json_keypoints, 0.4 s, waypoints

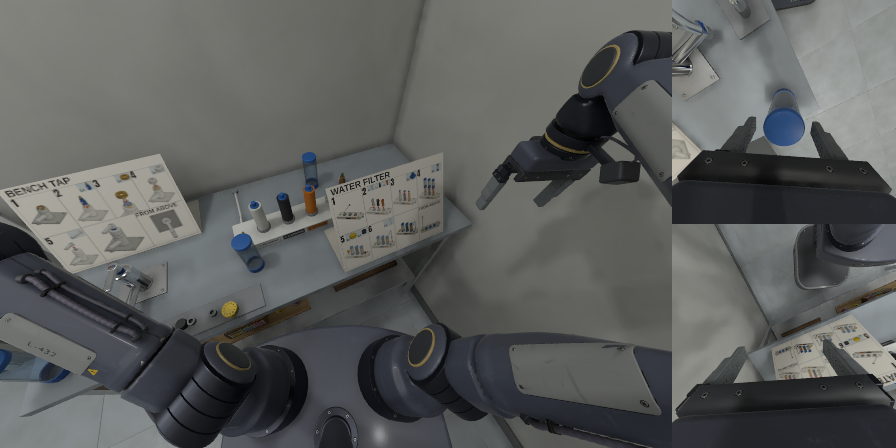R 315 -371 394, 0 0 -100, 0 100 0, 110. L 142 729 161, 0 0 -100, -97 24 0, 78. Base. Camera 45 -5 719, 59 -4 -80, -7 -100 0
{"right": {"points": [315.3, -371.1, 514.0, 315.1, -436.0, 394.0, 315.4, -306.0, 394.1]}, "left": {"points": [141.6, 729.4, 280.6, 93.9, 741.0, 160.5, 189.5, 717.7, 160.6]}, "base": [0.0, 0.0, 0.000]}

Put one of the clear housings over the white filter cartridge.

{"right": {"points": [315.4, -370.3, 514.2, 315.3, -435.2, 394.2, 315.5, -305.2, 394.2]}, "left": {"points": [141.7, 731.6, 220.4, 106.4, 740.0, 100.4, 176.7, 722.8, 100.4]}}
